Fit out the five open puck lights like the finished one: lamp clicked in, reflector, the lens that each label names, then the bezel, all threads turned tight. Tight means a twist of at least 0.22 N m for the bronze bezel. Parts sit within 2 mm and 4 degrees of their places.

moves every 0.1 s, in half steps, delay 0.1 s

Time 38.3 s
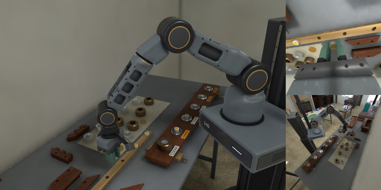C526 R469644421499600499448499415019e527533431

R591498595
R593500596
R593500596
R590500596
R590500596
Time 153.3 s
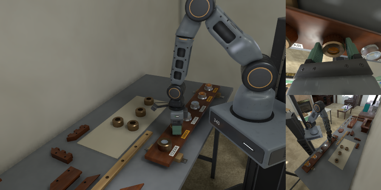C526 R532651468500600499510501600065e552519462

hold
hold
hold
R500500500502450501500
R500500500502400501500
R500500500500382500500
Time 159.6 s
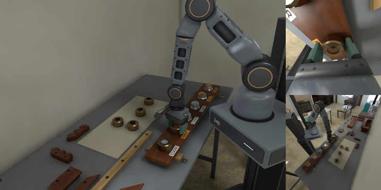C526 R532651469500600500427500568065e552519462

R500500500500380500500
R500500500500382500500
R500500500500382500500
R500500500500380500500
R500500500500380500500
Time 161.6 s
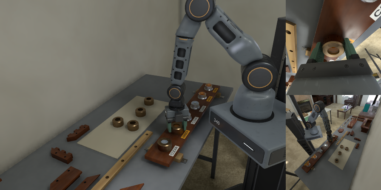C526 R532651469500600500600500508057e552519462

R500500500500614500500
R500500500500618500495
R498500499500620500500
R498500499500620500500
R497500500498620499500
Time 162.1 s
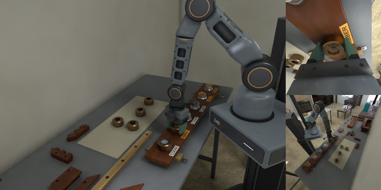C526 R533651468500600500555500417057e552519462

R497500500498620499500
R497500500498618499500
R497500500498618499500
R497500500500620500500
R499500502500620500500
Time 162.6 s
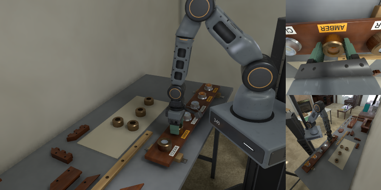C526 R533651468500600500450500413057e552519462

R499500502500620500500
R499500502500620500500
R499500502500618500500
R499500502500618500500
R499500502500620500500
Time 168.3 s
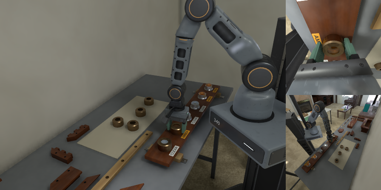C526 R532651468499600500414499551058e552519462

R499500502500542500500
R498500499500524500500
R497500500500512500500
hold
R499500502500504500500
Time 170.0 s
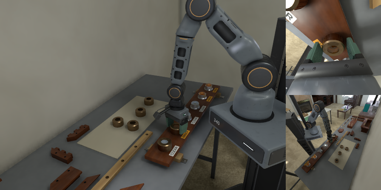C526 R532649468500600500438500578070e554518461

R437472533500430500500
R424488537500408500500
R425494536500398500500
R427498537500396500500
R425500536500396500500
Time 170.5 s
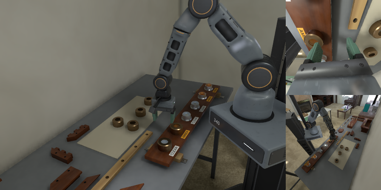C526 R517641476500600499403500525070e554517463

R425502536502396501500
R427502537502394501500
R427502537500394500500
R425506536499396502500
R426512534499400502500
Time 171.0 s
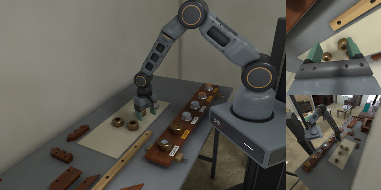C526 R496641486500600499425500433070e546527467

R432520533502410501500
R449530527502440501500
R471532515500472500500
R488520506
hold
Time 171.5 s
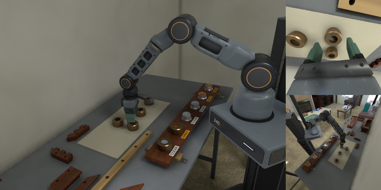C526 R481647493500600499482499402070e538540471

R500500500
hold
R500504500
R500518500
R500534500
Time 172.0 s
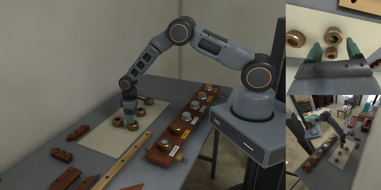C526 R481649493500600499482499402070e538541471

R501542498
R501540498
R500530500500500503500
R500520500500500503481
R500510500500500500500
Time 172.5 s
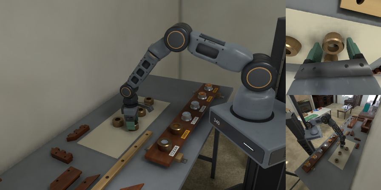C526 R481658493500600499482499402070e535547472

R500504500
R500502500
hold
hold
hold
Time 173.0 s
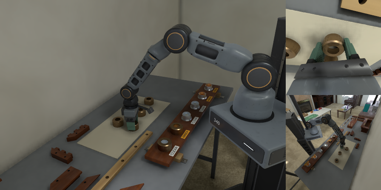C526 R481659493500600499482499402057e535549472

R500500500500500500493
R500500500500500500504
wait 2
R503474500500496500500
R507444500500486500500
R523420503500458500500
R544416501500426500500
R572430502500406500500
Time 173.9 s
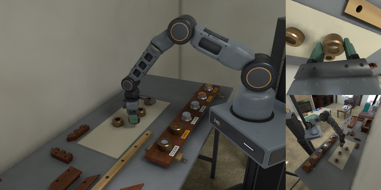C526 R484647494499600499504499400057e538540471

R593454500500398500500
R604476502501394498500
R609490502501394498500
R609498502500396500500
R609500502500396500500
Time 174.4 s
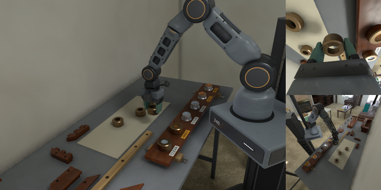C526 R510638494499600499584500446057e553522471

R610498501501394498500
R607498501501396498500
R604500502500404500500
R597504501500418500500
R574508501501450498500
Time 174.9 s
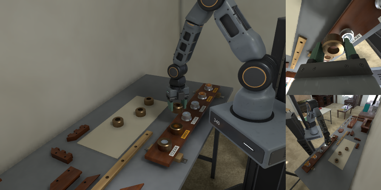C526 R539639495499600499594501535057e566513473

R550512500501480498500
R524508501500494500500
hold
hold
hold
hold
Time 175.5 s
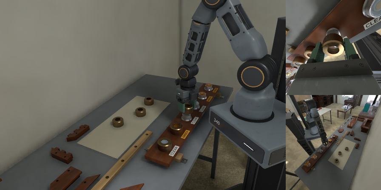C526 R548640495499600500587501550057e571512475

R500514500
R500526500
R499532502
R500528500
R500524500
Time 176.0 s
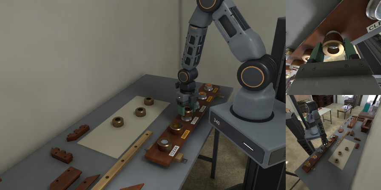C526 R548646495499600500587501550057e567515478

R500518500
R500514500
R500510500
hold
hold
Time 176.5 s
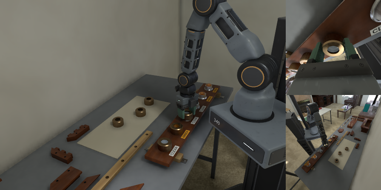C526 R548649495499600500587501550057e564518481

R500504500498548499500
R500504500498598499500
R500504500500618500500
R500504500500620500500
R500504500498620499500
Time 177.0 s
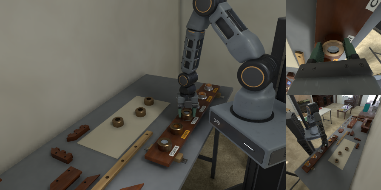C526 R548650495499600500599501484057e564518481

R500504500498618499500
R500504500498620499500
R500504500498620499500
R500504500498620499500
R500504500498620499500
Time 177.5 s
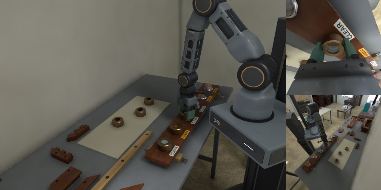C526 R548650495499600500530500405057e564518481

R500504500498620499500
R500504500498618499500
R500504500498618499500
R500504500497620500500
R500504500497620500500
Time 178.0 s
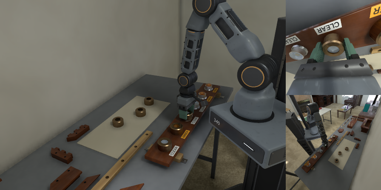C526 R548650495500600500429500430057e564518481

R500504500500620500500
R500504500500620500500
R500504500500620500500
R500504500500620500500
R500504500500620500500
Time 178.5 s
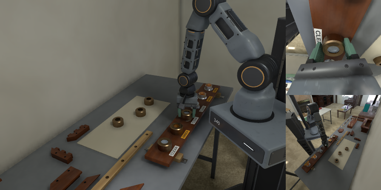C526 R548650495500600500405500532057e564518481

R500504500500620500500
R498504499500620500500
R498504499500620500500
R498504499500620500500
R500504500500618500500
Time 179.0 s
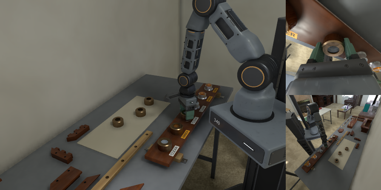C526 R548650495500600500486500599057e564518481

R500504500500612500510
R500504500500574500508
R500504500500532500500
R500504500500510500500
hold
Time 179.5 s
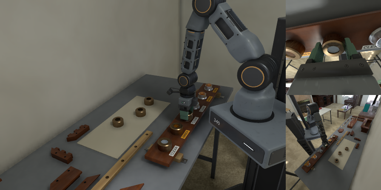C526 R548650495500600500551500586065e564519481

hold
hold
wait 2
R497500500500450500500
R497500500499400502500
R500500500499382502500
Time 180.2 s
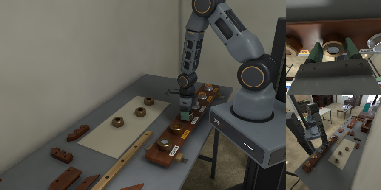C526 R548650495500600500528500596065e564519481

R502500501500380500500
R500500500500380500500
R498500499500380500500
R500500500500380500500
R500500500500380500500
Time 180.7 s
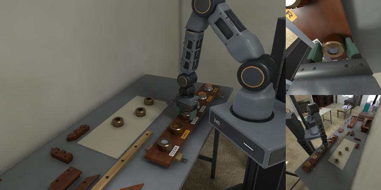C526 R548650495500600499426500567065e564519481

R500500500500380500500
R500500500499380502500
R500500500499380502500
R500500500502382501500
R500500500502380501500
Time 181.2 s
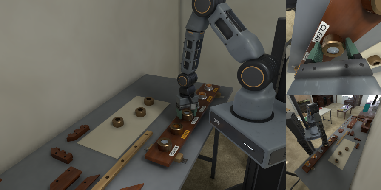C526 R548650495500600499407499463065e564519481

R500500500500380500500
R500500500500380500500
R500500500500380500500
R500500500500380500500
R500500500500380500500
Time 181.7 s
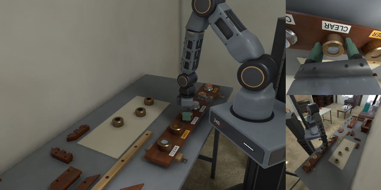C526 R548650495500600499493499400065e564519481

R500500500500382500500
R500500500500380500500
R500500500500380500500
R500500500499388502488
R500500500499426502500
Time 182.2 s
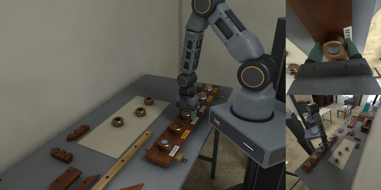C526 R548650495500600499586500450065e564519481

R500500500500478500500
R500500500500542500500
R499500502500592500500
R499500502501616498500
R500500500501620498495
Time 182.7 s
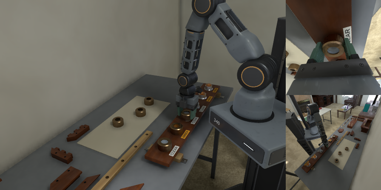C526 R548650495500600499573500432057e564519481

R500500500500620500500
R500500500500620500500
R500500500500618500500
R500500500500618500500
R500500500498620499500
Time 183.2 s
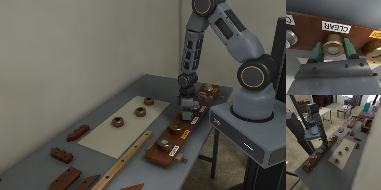C526 R548651495499600500471500404057e564519481

R500500500498620499500
R500500500498618499500
R500500500498618499500
R500500500498620499500
R500500500500620500500
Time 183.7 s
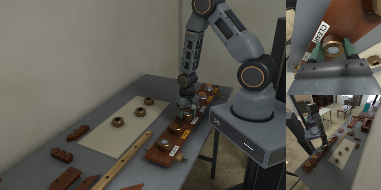C526 R548651495500600500401499484057e564519481

R500500500500620500500
R500500500498620499500
R500500500498618499500
R500500500498618499500
R500500500498618499500
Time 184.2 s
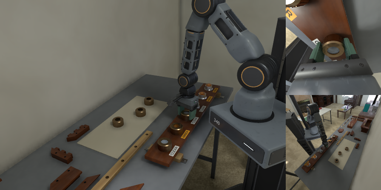C526 R548651495499600500442500581057e564519481

R500500500498620499500
R500500500498620499500
R500500500498612499510
R500500500498574499508
R500500500498532499500
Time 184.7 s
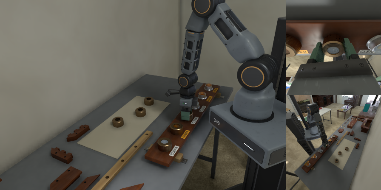C526 R548651495500600500542500591057e564519481

hold
hold
hold
hold
hold
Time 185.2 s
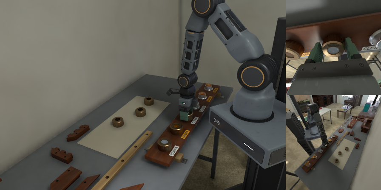C526 R548651495500600500548500588065e564519481

hold
R498498499499450502500
R498498499499400502500
R500500500500382500500
R500500500500380500500
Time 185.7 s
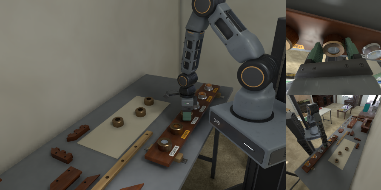C526 R548650495500600499503501600065e564519481

R500500500500380500500
R500500500502382501500
R500500500500380503500
R500500500500380500500
R500500500500380500500
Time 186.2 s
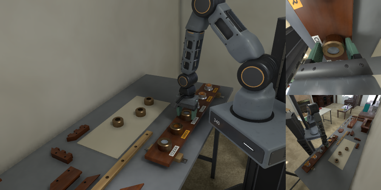C526 R548651495499600499411500546065e564519481

R500500500500380500500
R500500500500380500500
R500500500500380500500
R500500500500380500500
R500500500500380500500
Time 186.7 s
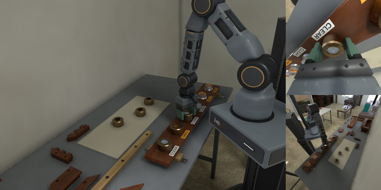C526 R548651495500600500420500440065e564519481

R500500500500382500500
R500500500499380502500
R500500500499380502500
R500500500502380501500
R500500500502380501500
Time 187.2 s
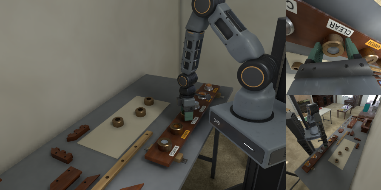C526 R548651495500600499519499402065e564519482

R500498500500380500500
R499498502500382500500
R500500500500388500488
R500500500500426500500
R500500500500476500500
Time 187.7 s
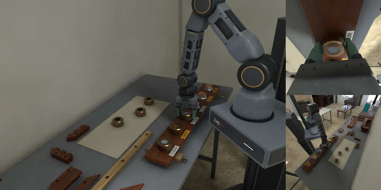C526 R548651495500600499595500468065e564519481

R500500500500542500500
R500500500500594500500
R499500502500616500500
R499500502500620500500
R500500500500620500495
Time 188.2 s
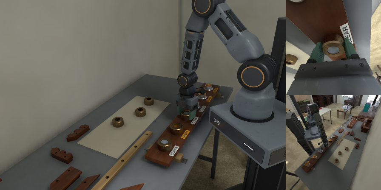C526 R548651495500600499558500419057e564519481

R500500500500620500500
R500500500500620500500
R500500500498620499500
R500500500498620499500
R500500500498620499500
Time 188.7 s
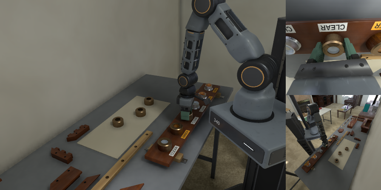C526 R548651495499600500452499412057e564519481

R500500500498620499500
R498500499498620499500
R498500499498620499500
R498500499500620500500
R498500499500620500500
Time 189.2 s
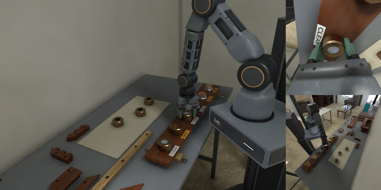C526 R548651495499600499400499505057e564519482

R498500499498620499500
R498500499498620499500
R498500499498620499500
R498500499498618499500
R498500499498618499500
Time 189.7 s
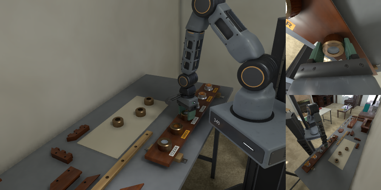C526 R548651495499600500461500592057e564519482

R498500499498620499500
R498500499498614499510
R498500499498574499508
R497500500498530499500
R497500500498508499500
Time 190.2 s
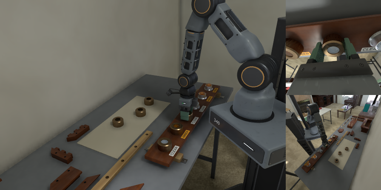C526 R548651495500600500547500588060e564519481

R500500500
hold
hold
hold
hold
R500500500500450500500
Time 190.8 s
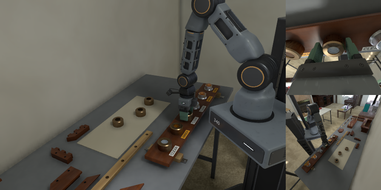C526 R548651495500600499548500588065e564519481

R500500500500400500500
R500500500500382503500
R501500498499380502500
R500500500500380500500
R500500500502380501500
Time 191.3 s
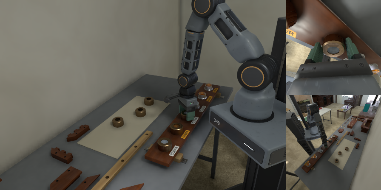C526 R548651495500600499459501591065e564519482

R500500500502380501500
R500500500500380500500
R500500500500380500500
R500500500500380500500
R500500500500380500500
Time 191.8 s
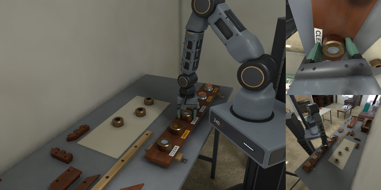C526 R548651495500600500400500503065e564519482

R500500500500380500500
R500500500500380500500
R500500500500382500500
R500500500500382500500
R500500500500380500500
